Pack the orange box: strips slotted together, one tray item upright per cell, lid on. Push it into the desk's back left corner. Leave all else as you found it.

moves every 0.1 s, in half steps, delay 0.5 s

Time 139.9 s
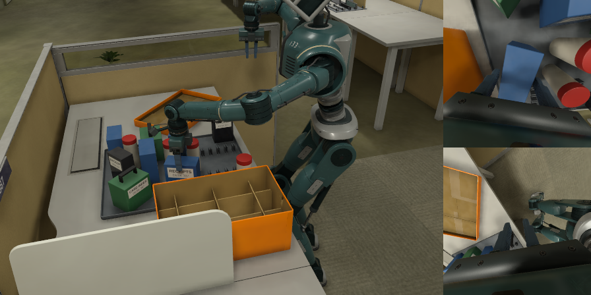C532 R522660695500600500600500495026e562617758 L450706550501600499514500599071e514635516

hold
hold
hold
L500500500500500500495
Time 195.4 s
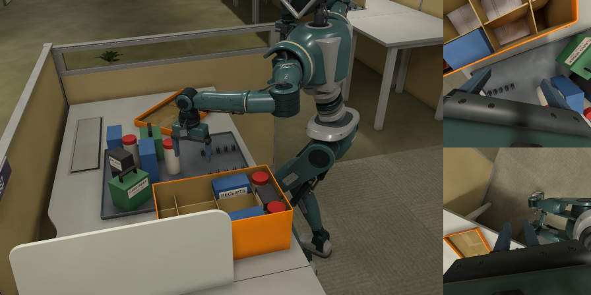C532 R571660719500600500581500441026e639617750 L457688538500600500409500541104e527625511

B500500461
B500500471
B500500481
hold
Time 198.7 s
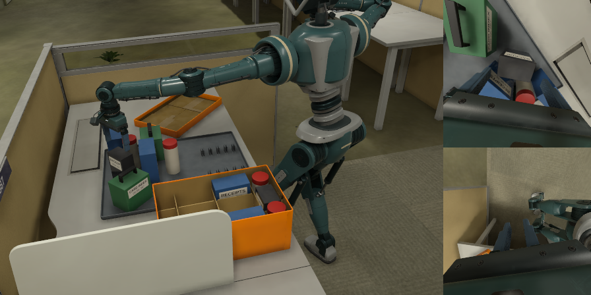C532 R599660720500600500560500420026e672617730 L389697569500600499424501565104e463634568

L500510500
hold
hold
L500498500500500500495
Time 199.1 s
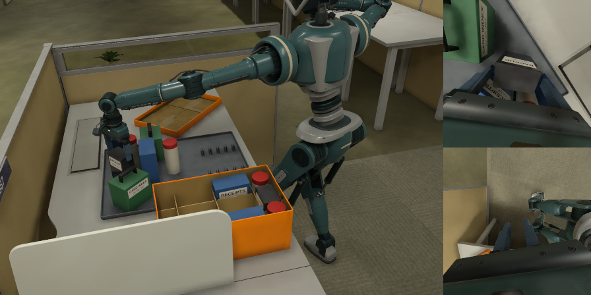C532 R599660720500600500560500420026e672617730 L389708568500600498424501565104e463638570

hold
hold
L500500500500500500495
hold
L500500500500500500495
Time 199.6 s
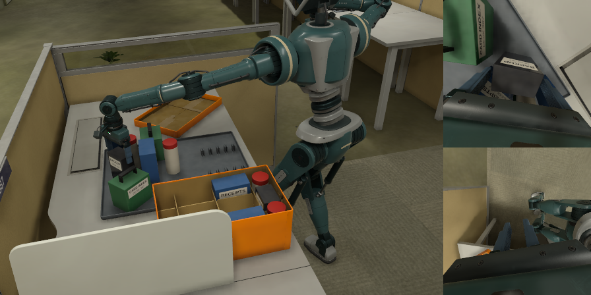C532 R599660720500600500560500420026e672617730 L389709568500600498424501565104e462638570

hold
L500500500500500500495
hold
L500500500500500500495
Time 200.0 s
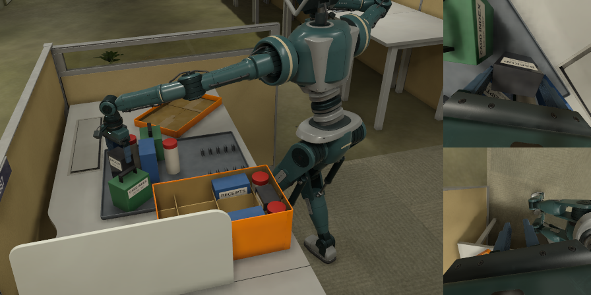C532 R599660720500600500560500420026e672617730 L389709568500600498424501565094e462638570

hold
L500500500500500500495
hold
hold
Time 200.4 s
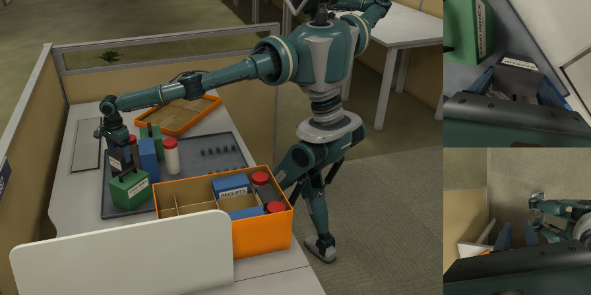C532 R599660720500600500560500420026e672617730 L389709568500600498424501565087e462638570

L500468500
L500434500
L502410499
L502404500
L500402500500502500500
L500404502500506500500
L500404502500512500500
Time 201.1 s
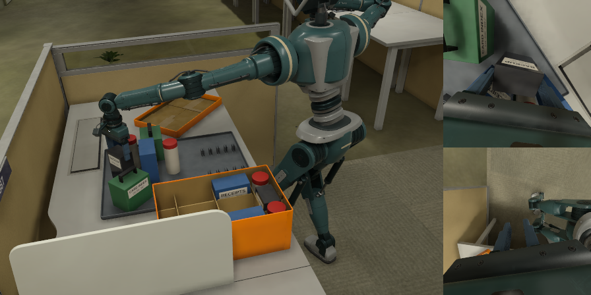C532 R599660720500600500560500420026e672617730 L389702568500600498424501565086e463636568

L500406500500520500500
L500414500500536500500
L500424502500552500500
L500448502500560500500
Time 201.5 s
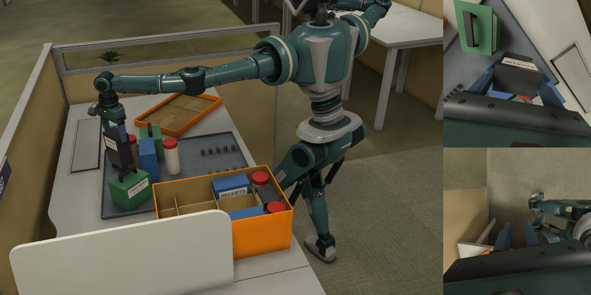C532 R599660720500600500560500420026e672617730 L389681568500600498425501566086e464631566

L500470502500564500500
L500488500500566500500
L500496500500566502500
L500500500500566502500e505498489
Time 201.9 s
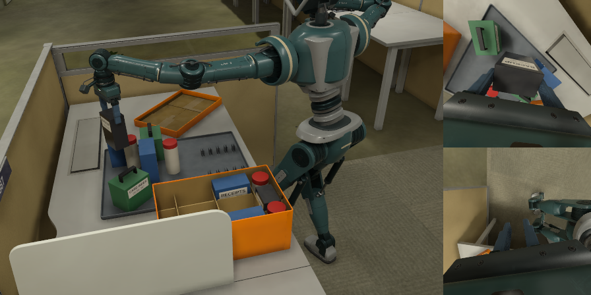C532 R599660720500600500560500420026e672617730 L389662568500600498444501583086e462626571

L500502500500562500500
L500510502500550500500
L500516502500534502500
L500512498500518500500
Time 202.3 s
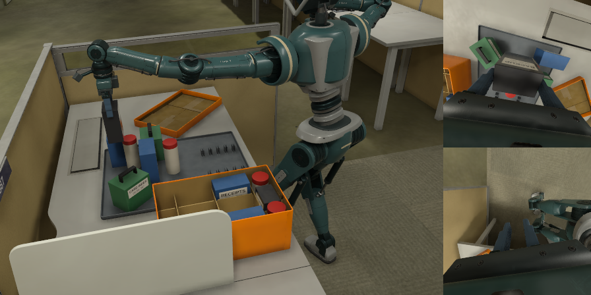C532 R599660720500600500560500420026e672617730 L389659569499600499484501599086e461624573

L502504499500506500500
hold
hold
B500500501
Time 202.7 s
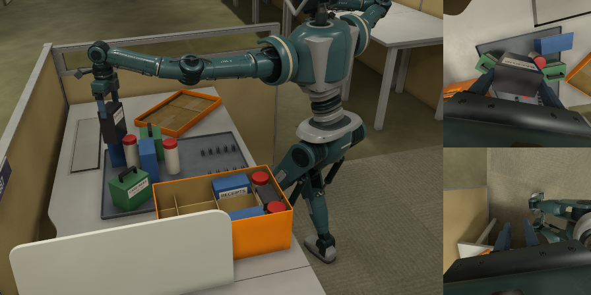C532 R599660720500600500560500420026e672617730 L388660569499600499525502597086e462624572

B500500508
B500500520
B500500535
B500500548
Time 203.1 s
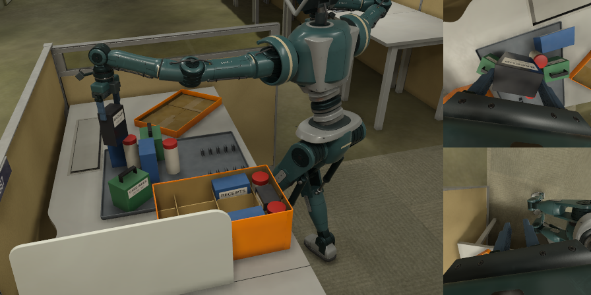C532 R599660720500600500560500420026e672617730 L389662569498600499530502595086e463625570

B500500558
L500498500 B500500566
B500500571
B500500573
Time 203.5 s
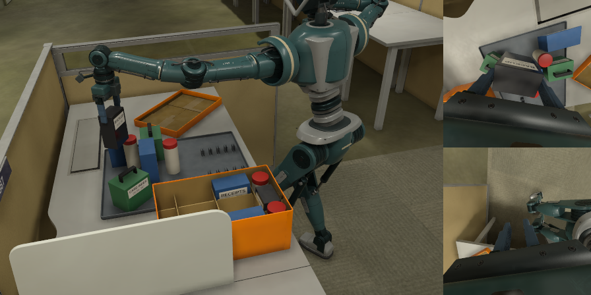C532 R593660720500600500565500424026e666617734 L392662558498600499524502597086e466625563

B500500571
B500500568
B500500560
B500500550
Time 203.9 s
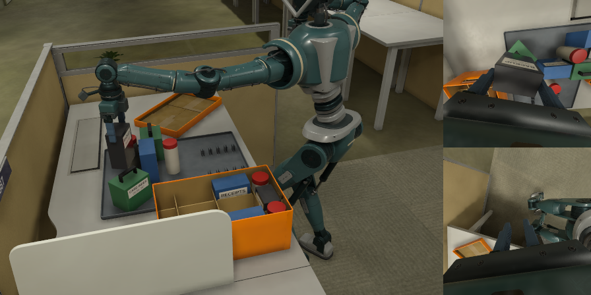C532 R575660720500600500578500438026e644617748 L409662521499600499505502600086e480625541

B500500538
B500500524
hold
hold
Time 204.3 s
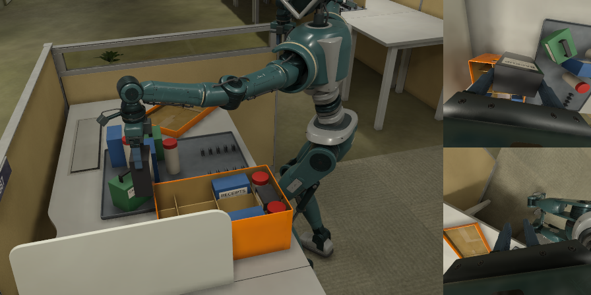C532 R556660715500600500589500455026e618617757 L434662487499600498485501599086e499625521

hold
hold
hold
L507516512
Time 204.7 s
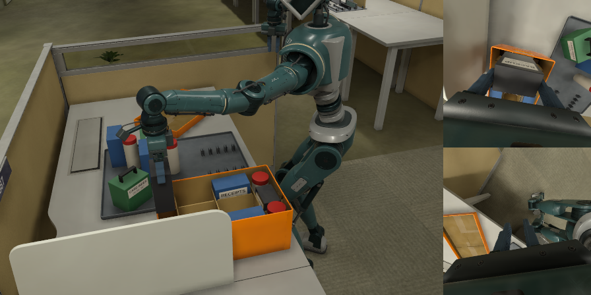C532 R549660713500600500593500462026e607617759 L445662475499600498477501597086e508625514

L513532522500498500500
L515526516
L506508508
hold
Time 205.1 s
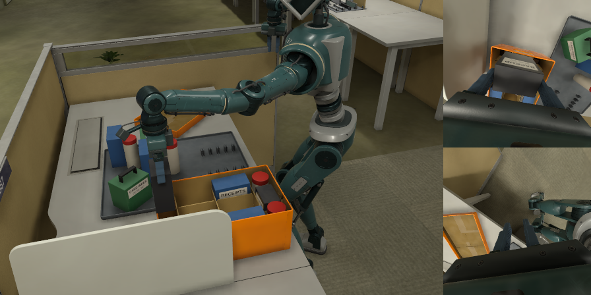C532 R549660713500600500592500462026e607617759 L445662476499600498477502597086e508625515

hold
hold
hold
hold
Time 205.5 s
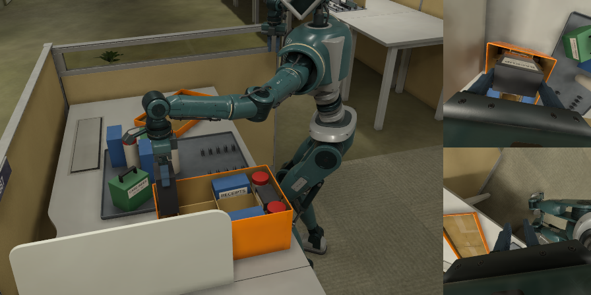C532 R549660713500600500592500462026e607617759 L447667479499600498476502597086e514628510

L500498502
L501498504
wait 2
L500498500
hold
L495500505
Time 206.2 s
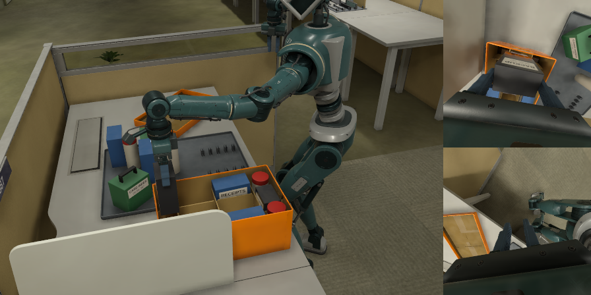C532 R549660713500600500592500462026e607617759 L447667479499600498476501597086e514628510

L487502511502500499500
L487512513
L492530506
L500546500
L500556498
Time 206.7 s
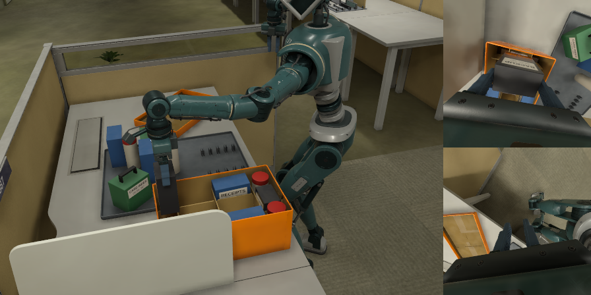C532 R549660713500600500592500462026e607617759 L447667480499600498476501597086e515628510

L500556500
L500546500
L502538500
L502534500
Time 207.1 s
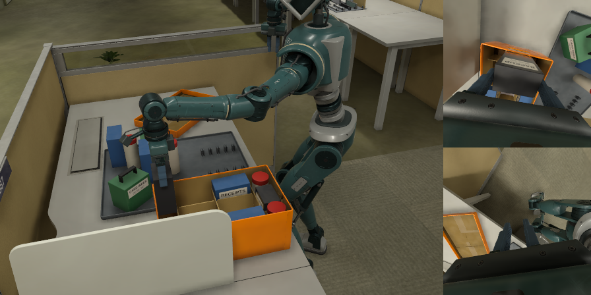C532 R549660713500600500592500462026e607617759 L445672481500600499477501597086e513629511

L500538500
L500548502
L500556502
L500558500
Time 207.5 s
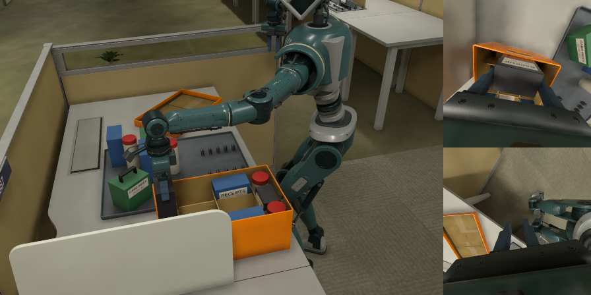C532 R549660713500600500592500462026e607617759 L445683481500600499477501597086e514631510

L500556500
L500548500
L500536500
L500524498
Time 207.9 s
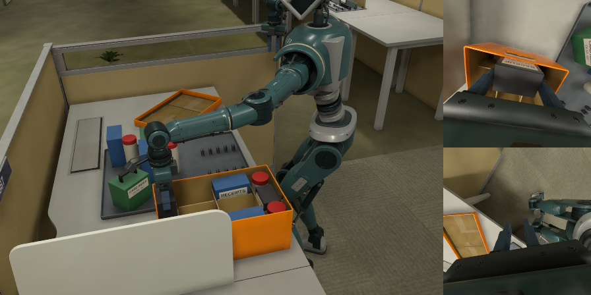C532 R549660713500600500592500462026e607617759 L445692481500600499477500597086e514632510

L500512500
hold
hold
L502498500
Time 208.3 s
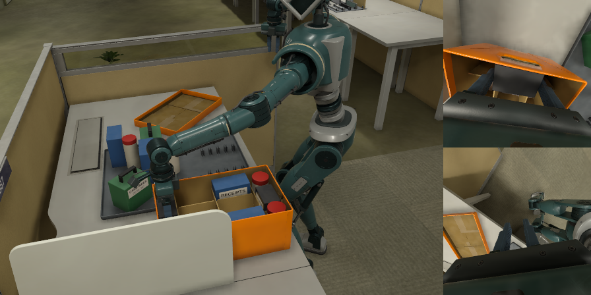C532 R549660713500600500592500462026e607617759 L445705481500600499477500597086e512635512

hold
hold
L500500500500500500511
hold
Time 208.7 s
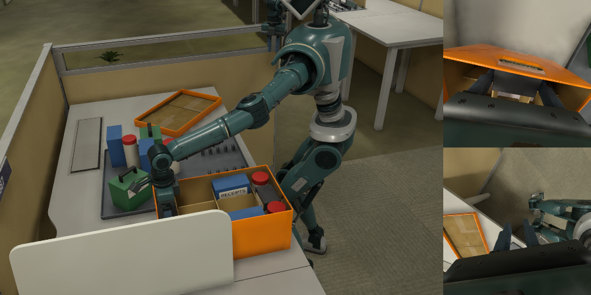C532 R549660713500600500592500462026e607617759 L445708481500600499477501597086e511635512

hold
hold
hold
hold
hold
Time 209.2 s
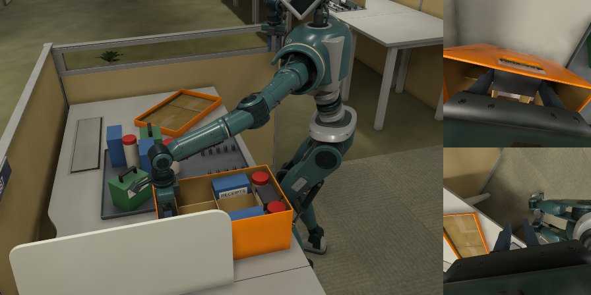C532 R549660713500600500592500462026e607617759 L445708481500600499477501597096e511635512

hold
L500466500
L499432504500502500500
L493418519500510500500
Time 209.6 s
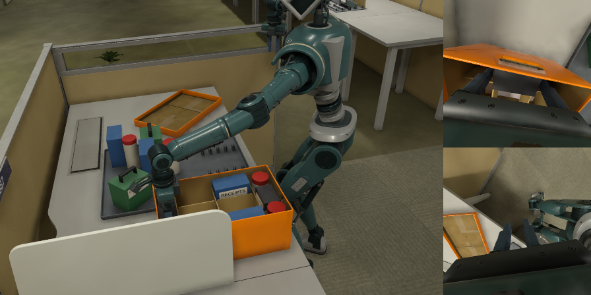C532 R549660713500600500592500462026e607617759 L445708481500600499477501597097e511635512

L486424542500518498496
L476450574500532500500
L468478599500546500495
L465496609498552500500
L462500614500554500496
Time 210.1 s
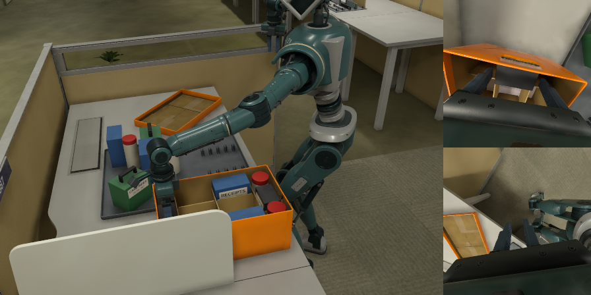C532 R549660713500600500592500462026e607617759 L445699482500600499478501598097e514633510

L462500614500556500500
L463500612500556500500e458500527
L462500614500556500500e458496531
L462502614500556500495
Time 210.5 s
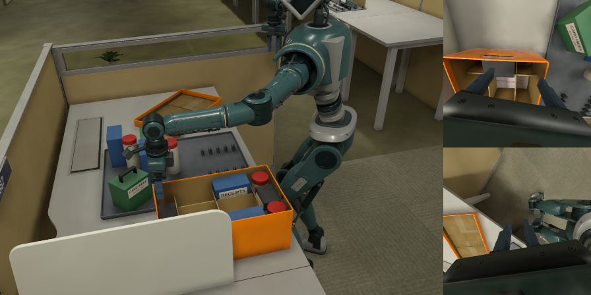C532 R549660713500600500592500462026e607617759 L440690496500600499500501600092e514632510

L463502612500558500500
L465500613500556500500
L465500613500554500500
L463500612500554500495
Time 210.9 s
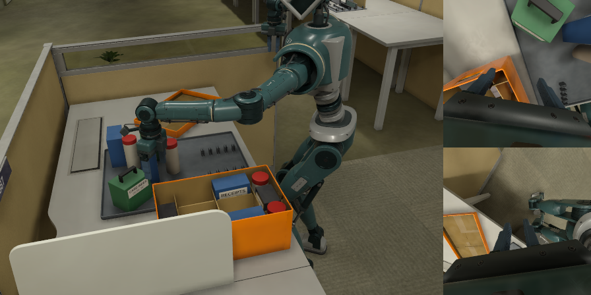C532 R549660713500600500592500462026e607617759 L431690524500600499545501589088e504632517

L461502612500554502500
L464504607500550502500
L474510582500536500500
L483516553500522500500
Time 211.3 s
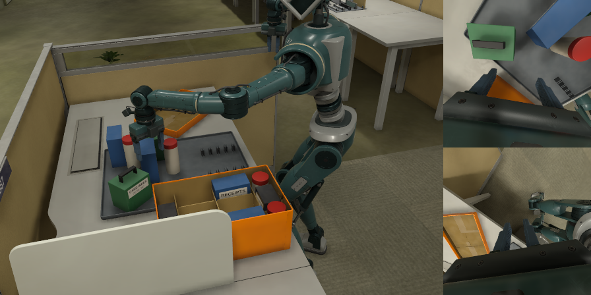C532 R549660713500600500592500462026e607617759 L423690548499600499578501562083e493633528

L490514526500512500500
L496508509
hold
hold
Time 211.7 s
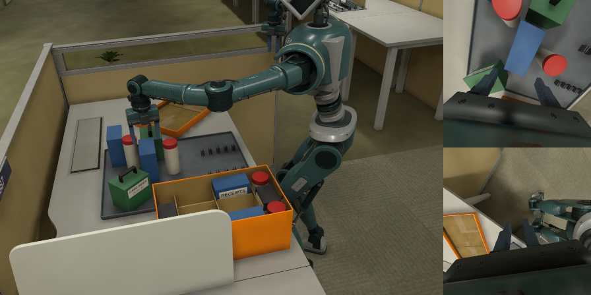C532 R549660713500600500592500462026e607617759 L415690572499600499596501528078e484634543

hold
hold
L502518499502500500500
L502540499
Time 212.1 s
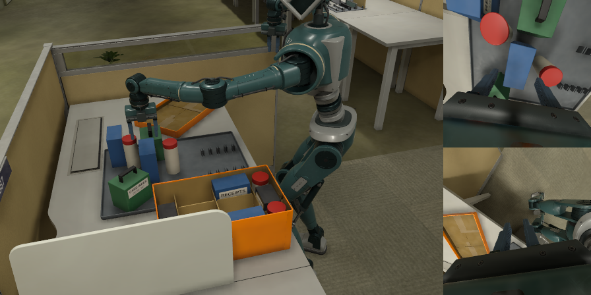C532 R549660713500600500592500462026e607617759 L413693577499600499598501521078e482635547

L500552498
L500550500
L500538500
L500526500502502500500
L500512500
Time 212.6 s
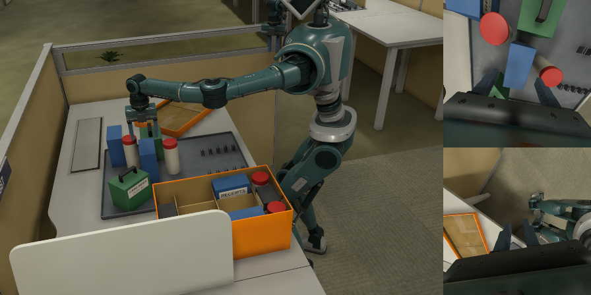C532 R549660713500600500592500462026e607617759 L414694577499600499598501521078e482636546

hold
hold
L500500500500500500495
hold
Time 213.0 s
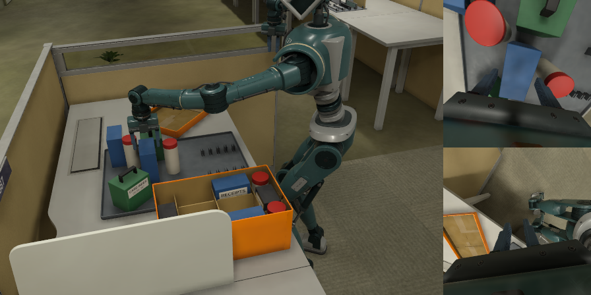C532 R549660713500600500592500462026e607617759 L414704577499600500598501521078e482640547

hold
L500500500500500500495
hold
L500500500500500500495
hold
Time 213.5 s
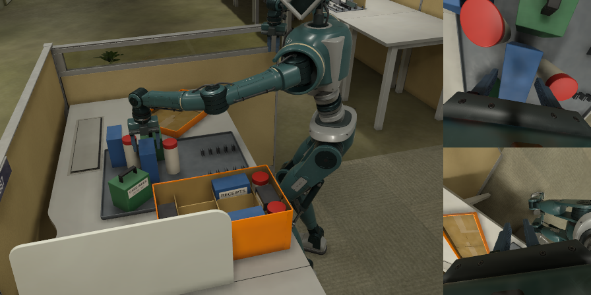C532 R549660713500600500592500462026e607617759 L414706577499600500598501520073e483641547

L500500500500500500495
hold
L500500500500500500495
hold
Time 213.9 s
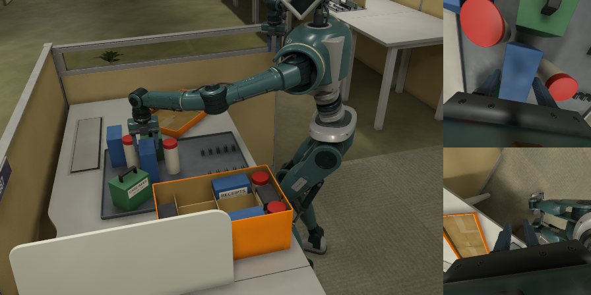C532 R549660713500600500592500462026e607617759 L414706577499600500598501520064e483641547

hold
L500464500
L500428500
L500404500500498500500
L503398497
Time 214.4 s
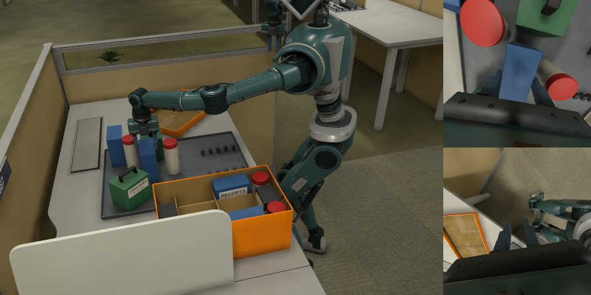C532 R549660713500600500592500462026e607617759 L414706577499600500598501520060e483641547

L507398489500496500500
L513402479500492500500
L522410462500486500500
L527418449500480500500
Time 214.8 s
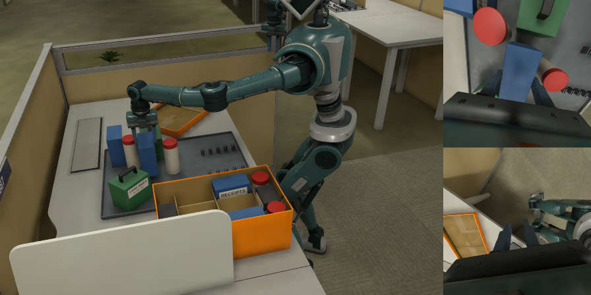C532 R549660713500600500592500462026e607617759 L414696577499600500598501520060e483638546

L538432427498470500500e536474445
L551446409498462500500e547482431
L558466397498458500500e557496425
L559484393498454500500e565506427
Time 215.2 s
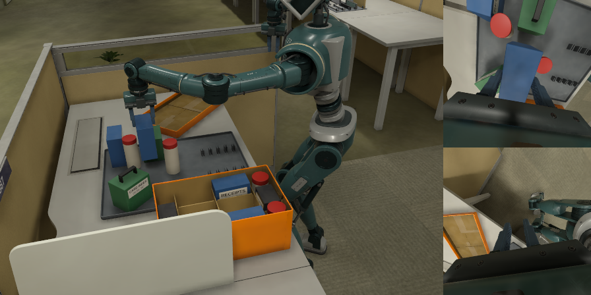C532 R549660713500600500592500462026e607617759 L416673572499600500596501527060e485628541

L559496393498452500500
L559498391498452500500
L561498391498452500500
L561498391498452500500
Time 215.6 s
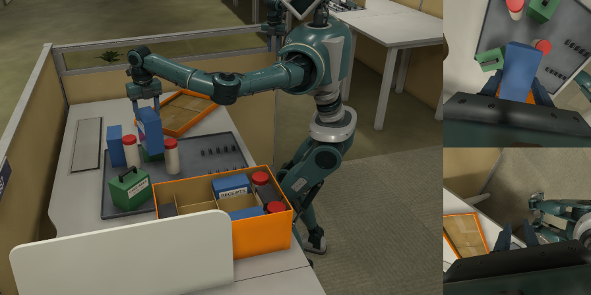C532 R549660713500600500592500462026e607617759 L426661553499600498586502551060e495624527

L559498391496452501500
L561500391496452501500
L561500393498452500500
L561500391498452500500
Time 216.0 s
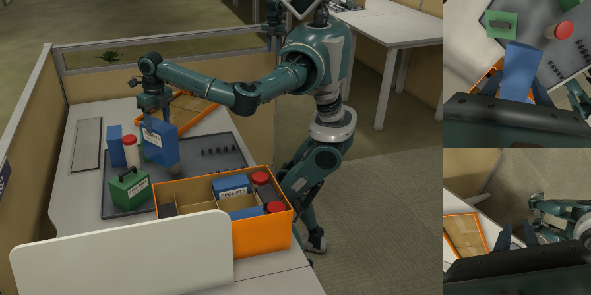C532 R549660713500600500592500462026e607617759 L439660530499600497562503578060e509627513

L559498391498452500500
L559498391498454501500
L561500393498454501500e535510492
L560504397498458500500e526512494
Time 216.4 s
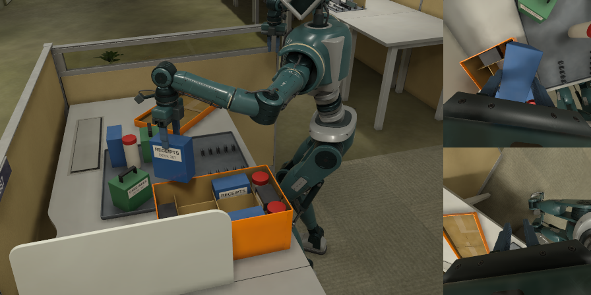C532 R549660713500600500592500462026e607617759 L452660506500600495530505595060e523630506

L546510419498468500500
L530516445498478500500
L512512474
L504504493498498500500
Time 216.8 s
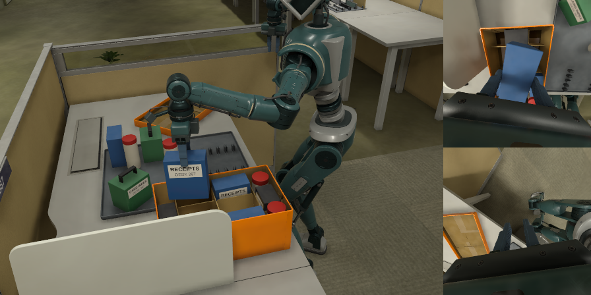C532 R549660713500600500592500462026e607617759 L464660485502600494499506600060e531631503

L500500498
hold
hold
hold
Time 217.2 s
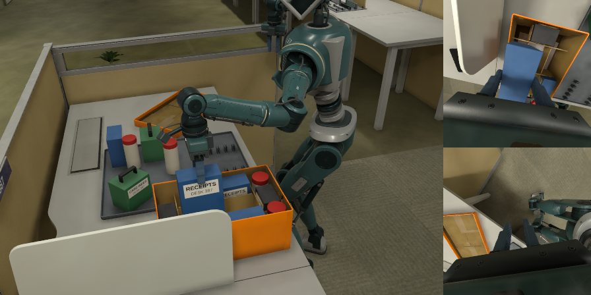C532 R549660713500600500592500462026e607617759 L473663470503600493477507597060e536633502

L500510502497500503500
L500524502495500505500
L502542500
L500554502
L500558502
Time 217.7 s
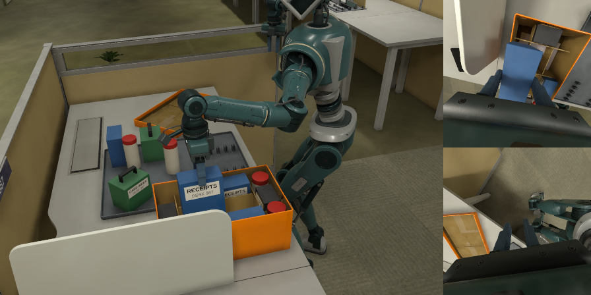C532 R549660713500600500592500462026e607617759 L473663469504600493477508597060e536633501

L500554502e510514500
L502544500e508514500
L500536500e506504499
L500536500
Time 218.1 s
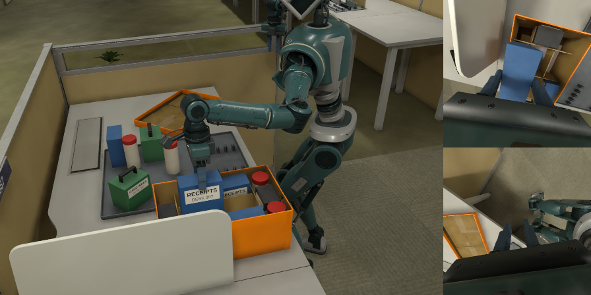C532 R549660713500600500592500462026e607617759 L473670469501600490477510597060e541634501

L500538500
L500546500
L500552500
L500552498
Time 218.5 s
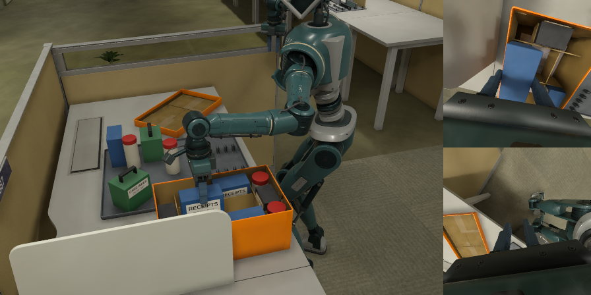C532 R549660713500600500592500462026e607617759 L473680470501600491477509597060e542636501

L500546498
L500538500
L500532500e498508501
L500524500
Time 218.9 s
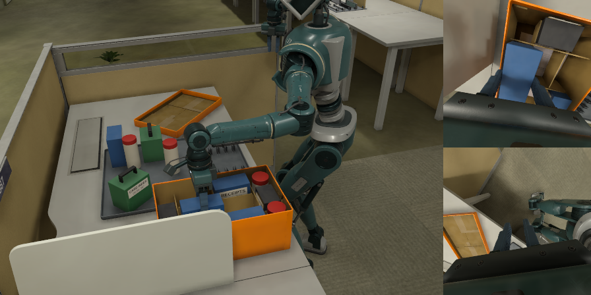C532 R549660713500600500592500462026e607617759 L473691470501600490477510597060e543636500

L500518500
L500508500
hold
hold
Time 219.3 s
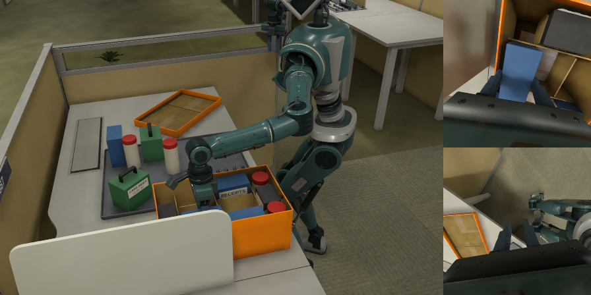C532 R549660713500600500592500462026e607617759 L473700469502600490477510597060e542636501

L500500500500500500510
L500500500500500500505
hold
hold
